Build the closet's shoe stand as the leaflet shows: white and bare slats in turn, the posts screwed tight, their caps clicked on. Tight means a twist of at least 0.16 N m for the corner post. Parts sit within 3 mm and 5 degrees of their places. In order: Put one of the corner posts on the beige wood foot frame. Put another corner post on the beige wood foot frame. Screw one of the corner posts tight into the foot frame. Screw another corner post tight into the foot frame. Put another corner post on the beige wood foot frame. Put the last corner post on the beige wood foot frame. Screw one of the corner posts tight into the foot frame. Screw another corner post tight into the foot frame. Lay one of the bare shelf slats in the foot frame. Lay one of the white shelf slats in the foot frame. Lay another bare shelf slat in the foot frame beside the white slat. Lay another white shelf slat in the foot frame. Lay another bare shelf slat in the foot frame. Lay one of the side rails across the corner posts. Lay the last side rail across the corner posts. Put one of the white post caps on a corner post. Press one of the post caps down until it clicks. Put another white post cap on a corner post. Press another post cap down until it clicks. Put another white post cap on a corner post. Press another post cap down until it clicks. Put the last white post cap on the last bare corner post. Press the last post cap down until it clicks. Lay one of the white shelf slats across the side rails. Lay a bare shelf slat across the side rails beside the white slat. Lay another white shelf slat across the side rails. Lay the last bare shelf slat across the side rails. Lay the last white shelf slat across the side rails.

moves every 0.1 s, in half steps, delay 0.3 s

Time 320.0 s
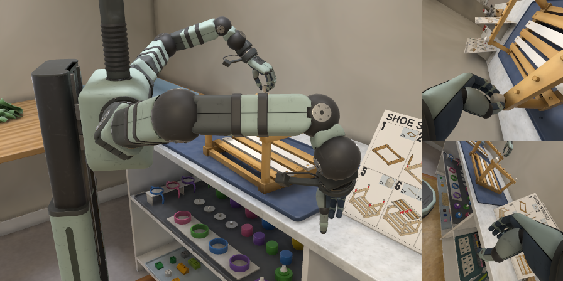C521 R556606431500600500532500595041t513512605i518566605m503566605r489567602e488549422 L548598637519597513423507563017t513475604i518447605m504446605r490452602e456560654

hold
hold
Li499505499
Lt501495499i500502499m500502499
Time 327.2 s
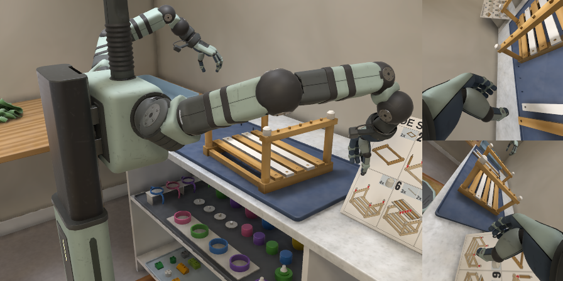C521 R591606492500600500488500599041t513512605i518566605m503566605r489567602e533549454 L498588674512597520403507523042t513488605i518434605m503433605r490433602e409553648

E499500
E484500
E457500
E429500
E416500
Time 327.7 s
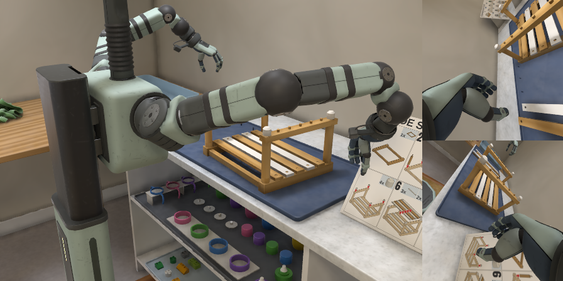C521 R590606492500600500488500599041t513512605i518566605m503566605r489567602e533549454 L498588673512597520403507523042t513488605i518434605m503433605r490433602e409553648

E427500
E454500
hold
hold
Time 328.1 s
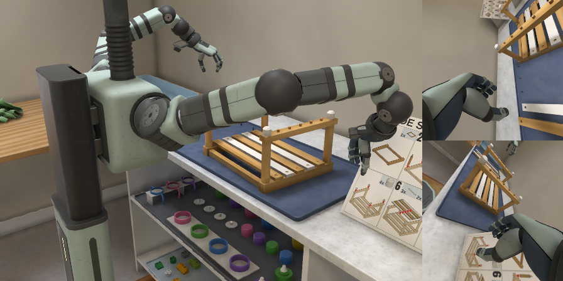C521 R590606492500600500488500599041t513512605i518566605m503566605r489567602e533549454 L498588673512597520403507523042t513488605i518434605m503433605r490433602e409553648

hold
hold
hold
hold
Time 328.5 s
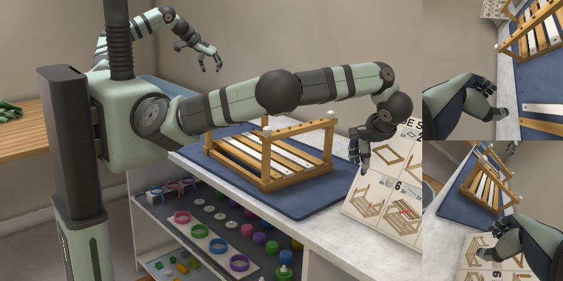C521 R590606492500600500488500599041t513512605i518566605m503566605r489567602e533549454 L498588673512597520403507523042t513488605i518434605m503433605r490433602e409553648

L493514496499506502500
L489532495495514504500
L483550494493522507500
L479564492493528507500
L478572491490532508500
L478574491489532510500
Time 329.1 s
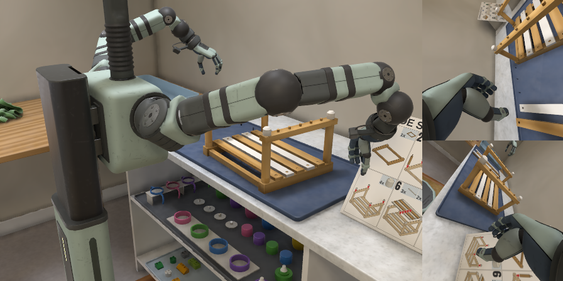C521 R590606492500600500488500599041t513512605i518566605m503566605r489567602e533549454 L496594672510598516405505532042t513488605i518434605m503433605r490433602e409555649

L479576489491532511500
L477576488492534509500
L474574489490534508500
L474574489489532510500
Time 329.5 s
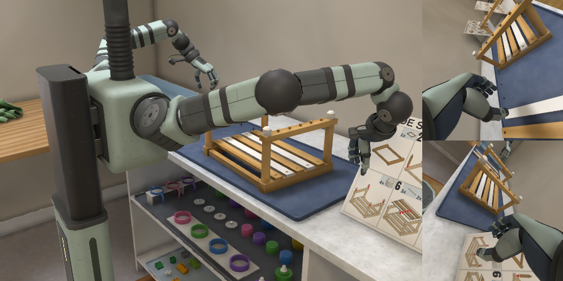C521 R590606492500600500488500599041t513512605i518566605m503566605r489567602e533549454 L492609670507599508414502551042t513488605i518434605m503433605r490433602e412558650

L474570489491530511500
L475562487492528509500
L479548489494522506500
L484530492497514505500
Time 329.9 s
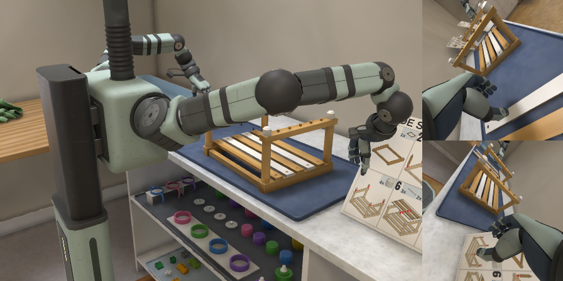C521 R590606492500600500488500599041t513512605i518566605m503566605r489567602e533549454 L486627667500600498431501573042t513488605i518434605m503433605r490433602e420561651

L490514494
L495502497500502500500
hold
hold
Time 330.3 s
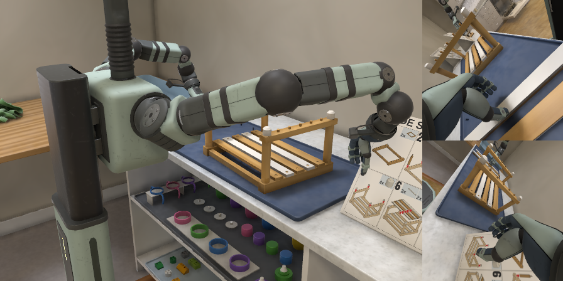C521 R590606492500600500488500599041t513512605i518566605m503566605r489567602e533549454 L482635666496600495440501580042t513488605i518434605m503433605r490433602e424562651

hold
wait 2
L498518499e508516503
L498538499t500497500i500502500m500502500r500502500e508528505
L498544499t500493500i500505500m500505500r500505500
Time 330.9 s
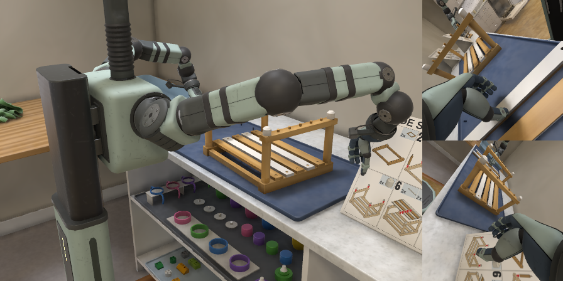C521 R590606492500600500488500599041t513512605i518566605m503566605r489567602e533549454 L482635666496600496441501580042t513488605i518434605m503433605r490433602e424562651

L498536499t500490500i500509500m500509500r500508500
L498520499t500489500i500510500m500510500r500510500
Lt500499500i500501500m500500499r500506500
Lt500496498i499501499m500499499r500501500
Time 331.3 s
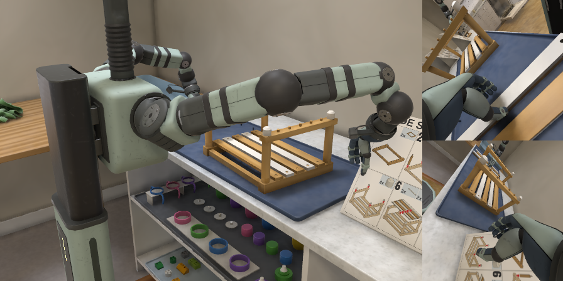C521 R590606492500600500488500599041t513512605i518566605m503566605r489567602e533549454 L482643666496600496441501580032t513483605i518439606m503438605r490438602e425567652

Lt501489497i499503499m500500499r500502499
Lt501487496i500506498m500502499r500503499
Lt501489497r500503499
Lt501487497i500508498m500504499
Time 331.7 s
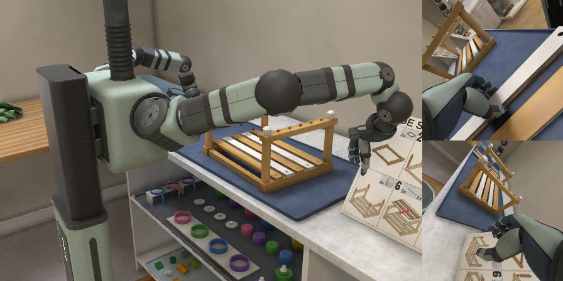C521 R590606492500600500488500599041t513512605i518566605m503566605r489567602e533549454 L482644666496600496441501580027t513480604i517441605m503440605r490441602e425567652

hold
Lt500488497
hold
hold
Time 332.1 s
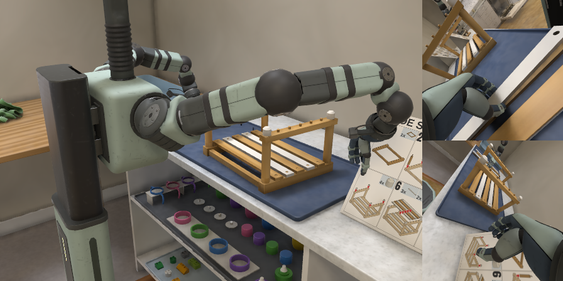C521 R590606492500600500488500599041t513512605i518566605m503566605r489567602e533549454 L482644666496600496441501580026t514479604i518441605m503441604r489442602e425567652

L497496498
L497478498
L498458499
L498452499
L498458499
L498474499t499487497
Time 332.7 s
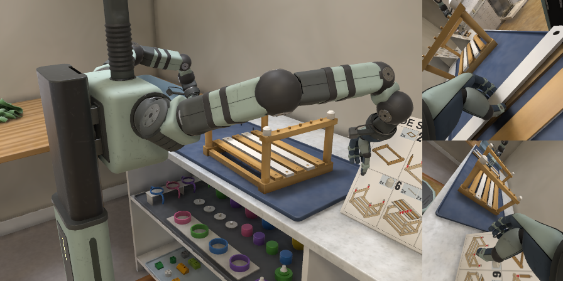C521 R590606492500600500488500599041t513512605i518566605m503566605r489567602e533549454 L482638666496600496441501580026t514479604i518441605m503441604r489442602e424565652

L498490499
hold
hold
L498478499500494500500
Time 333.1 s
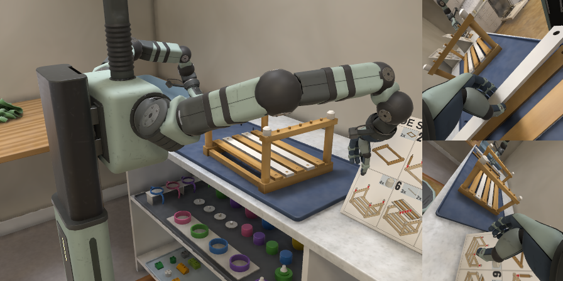C521 R590606492500600500488500599041t513512605i518566605m503566605r489567602e533549454 L482634665496600496441501580026t513479604i518442605m503441604r489442602e424562651

L497452498500488500500
L497424498500482500500
L497404498502478501500
L500396493502474501500
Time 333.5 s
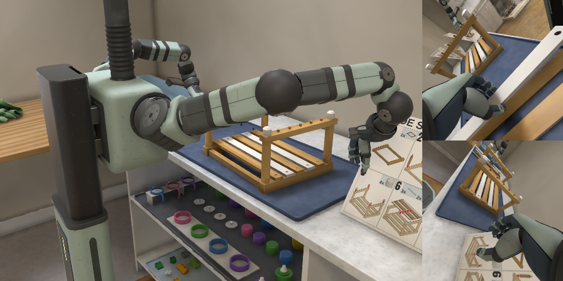C521 R590606492500600500488500599041t513512605i518566605m503566605r489567602e533549454 L482627665496600495436501577026t513480604i518442605m503441604r489442602e422560651

L505398484500470500500
L512406470500466500500e460474489
L519416455500464500500
L526432440500464500500
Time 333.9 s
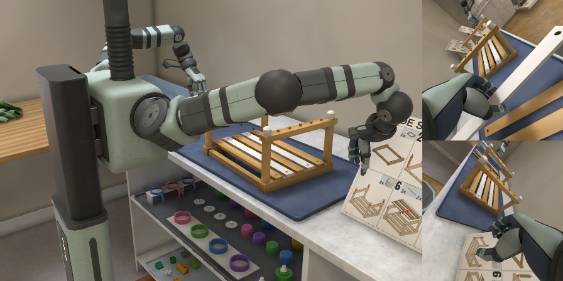C521 R590606492500600500488500599041t513512605i518566605m503566605r489567602e533549454 L483608664497600495423501564026t513480604i518442605m503441604r489442602e414553649

L530450429498464499500
L536470421498464499500
L541482412498462499500
L543490404498464499500
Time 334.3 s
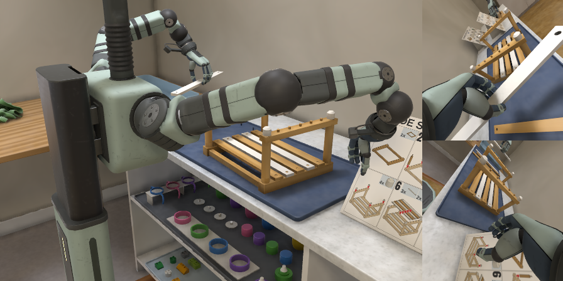C521 R590606492500600500488500599041t513512605i518566605m503566605r489567602e533549454 L490592650498600495407500538026t513480604i518442605m503441604r489442602e407551647

L544496403498466499500
L544500403498464499500
L542500403498464499500e560460483
L543498402498466499500e575452474
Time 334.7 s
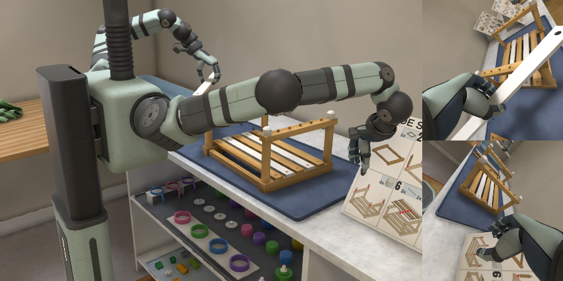C521 R590606492500600500488500599041t513512605i518566605m503566605r489567602e533549454 L499591632499600495401500515026t513480604i518442605m503441604r489442602e409548646

L543500404498466499500e587446463
L544500403500464500500e597440447
L544500403500464500500
L543502404498466499500
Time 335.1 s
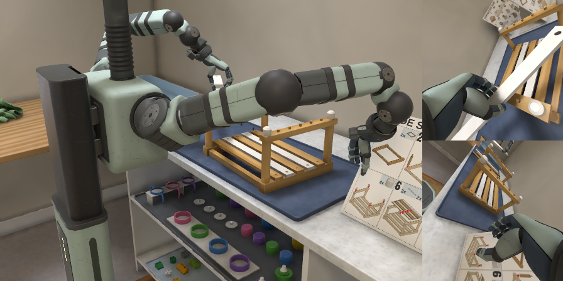C521 R590606492500600500488500599041t513512605i518566605m503566605r489567602e533549454 L509591611501600495401500489026t513480604i518442605m503441604r489442602e424537641

L542504406498466499500
L539510411498466499500
L534518420500470500500e572472392
L522524446500480500500e550486420
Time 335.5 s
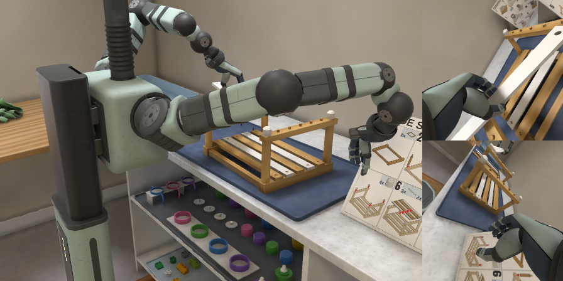C521 R591606492500600500488500599041t513512605i518566605m503566605r489567602e533549454 L520591590502600495407500463026t513480604i518442605m503441604r489442602e446525623

L510524473498490499500
L501516491498496499500
hold
hold
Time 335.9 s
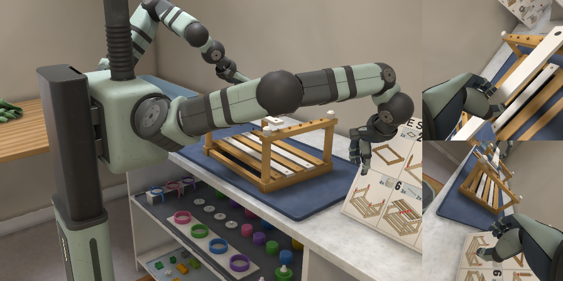C521 R591606491500600500488500599041t513512605i518566605m503566605r489567602e533549454 L526596577502600495414500449026t513480604i518442605m503441604r489442602e458522606

hold
Lt498487497m500504499
hold
hold
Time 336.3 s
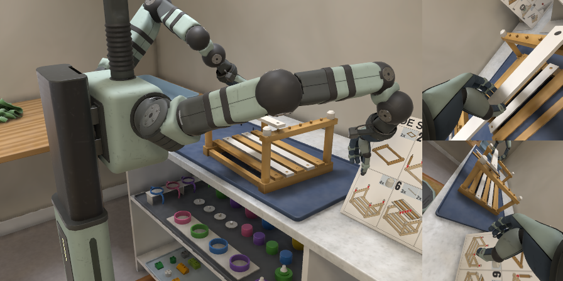C521 R590606492500600500488500599041t513512605i518566605m503566605r489567602e533549454 L526597577502600495415500448026t513480604i518442605m503441604r489442602e458522606

hold
hold
L496498502
Lt501487497
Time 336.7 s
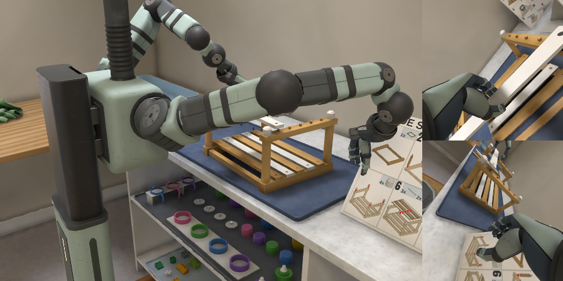C521 R591606492500600500488500599041t513512605i518566605m503566605r489567602e533549454 L526597577502600495414500448026t512480604i518442605m503441604r489441602e458522606

L496498502
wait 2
L497498501500498500500
L498502499500496500500
L499506497501494498500
hold
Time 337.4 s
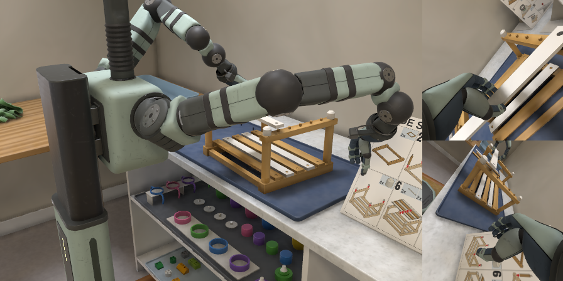C521 R591606492500600500488500599041t513512605i518566605m503566605r489567602e533549454 L526597577502600495415500448026t512480604i518442605m503442604r489441602e458522606

L497502498500498500500
L496504500
L497506501
L497506501
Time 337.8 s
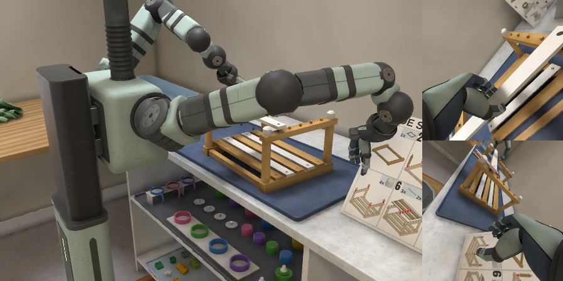C521 R591606492500600500488500599041t513512605i518566605m503566605r489567602e533549454 L526598577503600496416500445026t512480604i518442605m503442604r489441602e459522604

L497508501
L496508500
L496506500
hold
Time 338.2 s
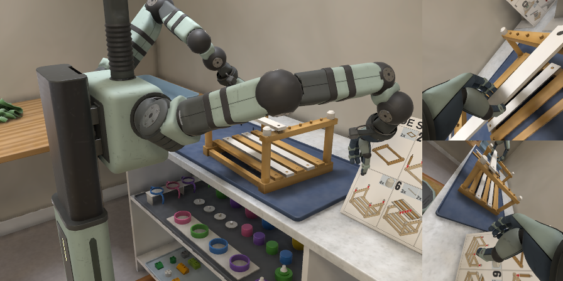C521 R591606492500600500488500599041t513512605i518566605m503566605r489567602e533549454 L526599577503600496416500445026t512480604i518442605m503442604r489441602e460523604

L497498501
hold
hold
hold
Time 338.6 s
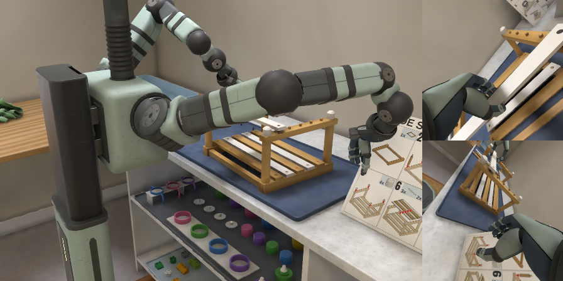C521 R590606492500600500488500599041t513512605i518566605m503566605r489567602e533549454 L526600577503600496416500445026t512480604i518442605m503442604r489441602e460523604

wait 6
Lt502486497
hold
L496498500
L496498500500502500500
hold
L497500501
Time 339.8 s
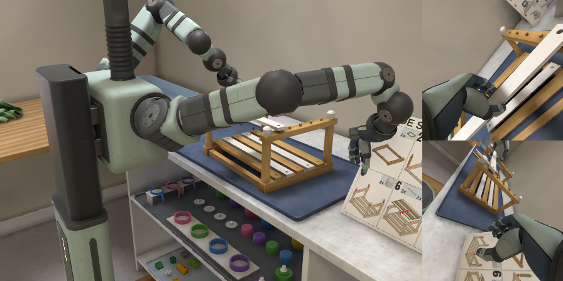C521 R591606492500600500488500599041t513512605i518566605m503566605r489567602e533549454 L526600577503600496416500445026t513480604i518442605m503442604r489441602e460523604

L497502501502500501500
L497504501503500502500
L497504501
L497504501503500499500
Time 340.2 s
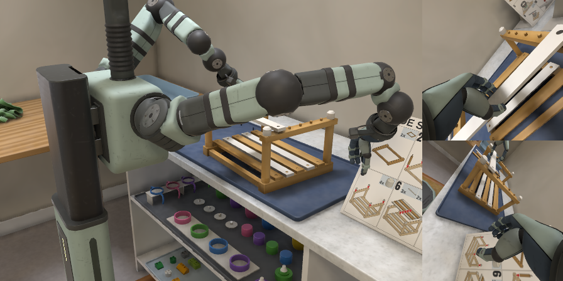C521 R591606492500600500488500599041t513512605i518566605m503566605r489567602e533549454 L526600577502600496416500446026t513480604i518442605m503442604r489441602e460523604

hold
hold
Lt500493498i500504499m500502499r500501500
Lt500499500i500501500m500501500r500501500
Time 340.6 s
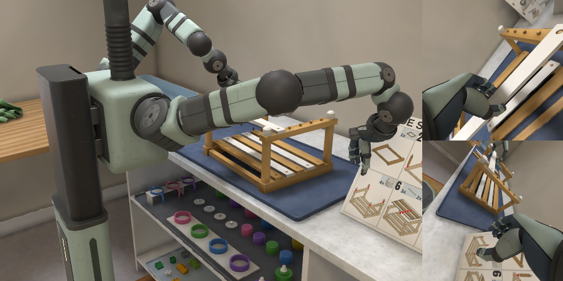C521 R591606492500600500488500599041t513512605i518566605m503566605r489567602e533549454 L526601577502600498416500446027t513481604i518442605m503441604r489441602e461523603

Lt500501500i500499500m500499500r500499500
hold
Lt500501500i500499500m500498500r500498500
L497498501i500499500
L497496501
Lm500501500
Lm500501500
hold
L494492510500502500500
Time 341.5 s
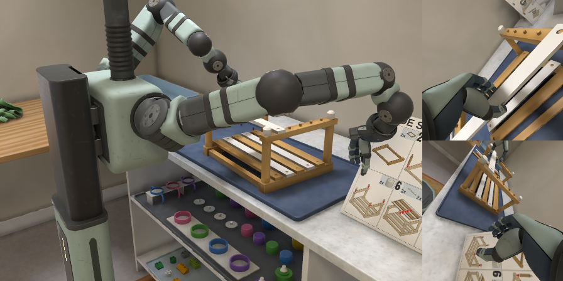C521 R591606492500600500488500599041t513512605i518566605m503566605r489567602e533549454 L526601577502600498416500446030t513483605i518440605m503440605r489439602e461523603

L486482526500510500500
L477472547500520500500
L468462570500528500500
L460458583499532502500m500499500r500499500
L457460587499536502500i500499500
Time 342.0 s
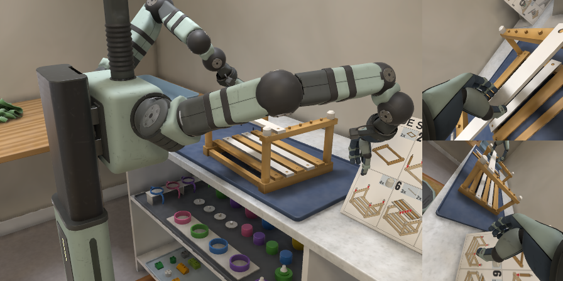C521 R591606492500600500488500599041t513512605i518566605m503566605r489567602e533549454 L524597582501600498412500453030t513483605i518440605m503440605r489439602e455522610

L461466584500538500500t500503500i500496501m500496501r500496500e410540587
L462472583500538500500t500505500i500494501m500494501r500494500
L462476583500538500500i500495500
L462480583500538500500m500497500
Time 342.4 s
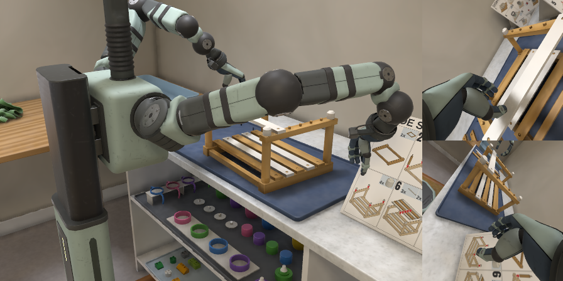C521 R590606492500600500488500599041t513512605i518566605m503566605r489567602e533549454 L516589600500600497402500478032t513483605i518438605m503439605r489438602e434527630

L461484582500536500500
L462488580500536500500
L462494580499538502500
L464500579499538502500
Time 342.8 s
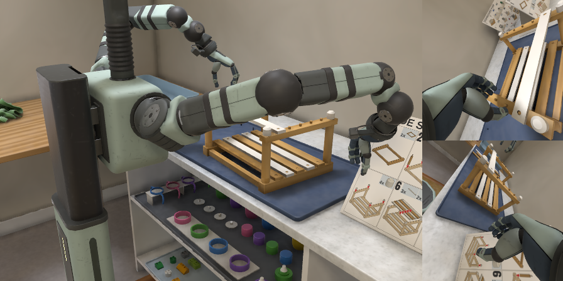C521 R590606492500600500488500599041t513512605i518566605m503566605r489567602e533549454 L509585616500600496400500503041t513487605i518434605m503434605r489433602e418537641

L464506579500538500500
L462514583502538501500
L462526583502538501500e510510506
L461538584500536500500
